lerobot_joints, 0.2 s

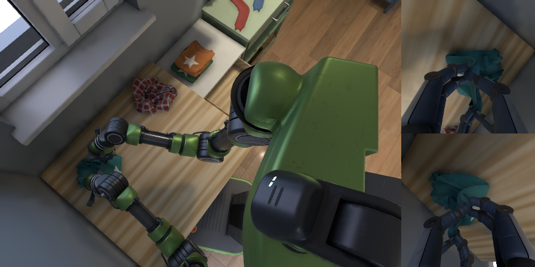R joints -4 6 102 28 -62 148, 587 -116 883, 16 16 -97, -81 -54 -22, 0, tips 0 -4 140, 12 9 145, -12 5 143. L joints -32 8 98 -27 -61 -150, 567 -2 883, 22 4 -97, 97 -7 22, 0, tips 0 2 141, 12 -8 145, -12 -3 144. Torso joints 646. Base. Camera 180 4 1918, 3 -28 -96, -98 -20 3
{"right_j1.pos": -4.4, "right_j2.pos": 5.8, "right_j3.pos": 101.9, "right_j4.pos": 28.2, "right_j5.pos": -62.5, "right_j6.pos": 148.5, "right_grip.pos": 0, "right_thumb_x.pos": 0.0, "right_thumb_y.pos": -3.7, "right_thumb_z.pos": 140.3, "right_index_x.pos": 11.5, "right_index_y.pos": 9.4, "right_index_z.pos": 144.8, "right_middle_x.pos": -11.5, "right_middle_y.pos": 4.8, "right_middle_z.pos": 143.3, "left_j1.pos": -31.7, "left_j2.pos": 8.5, "left_j3.pos": 98.5, "left_j4.pos": -27.5, "left_j5.pos": -61.5, "left_j6.pos": -150.1, "left_grip.pos": 0, "left_thumb_x.pos": 0.0, "left_thumb_y.pos": 1.5, "left_thumb_z.pos": 141.0, "left_index_x.pos": 11.5, "left_index_y.pos": -8.4, "left_index_z.pos": 145.5, "left_middle_x.pos": -11.5, "left_middle_y.pos": -2.6, "left_middle_z.pos": 143.8, "t1.pos": 645.5, "forward.pos": 0.0, "left.pos": 0.0, "turn_left.pos": 0.0}

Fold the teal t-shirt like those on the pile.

{"right_j1.pos": -4.6, "right_j2.pos": 9.6, "right_j3.pos": 95.3, "right_j4.pos": 28.9, "right_j5.pos": -59.1, "right_j6.pos": 148.2, "right_grip.pos": 0, "right_thumb_x.pos": 0.0, "right_thumb_y.pos": 10.2, "right_thumb_z.pos": 132.3, "right_index_x.pos": 11.5, "right_index_y.pos": -6.0, "right_index_z.pos": 137.4, "right_middle_x.pos": -11.5, "right_middle_y.pos": -5.7, "right_middle_z.pos": 138.3, "left_j1.pos": -29.7, "left_j2.pos": 11.5, "left_j3.pos": 92.8, "left_j4.pos": -28.5, "left_j5.pos": -58.1, "left_j6.pos": -148.9, "left_grip.pos": 0, "left_thumb_x.pos": 0.0, "left_thumb_y.pos": -12.7, "left_thumb_z.pos": 132.4, "left_index_x.pos": 11.5, "left_index_y.pos": 8.9, "left_index_z.pos": 137.0, "left_middle_x.pos": -11.5, "left_middle_y.pos": 9.5, "left_middle_z.pos": 137.4, "t1.pos": 645.5, "forward.pos": 0.0, "left.pos": 0.0, "turn_left.pos": 0.0}
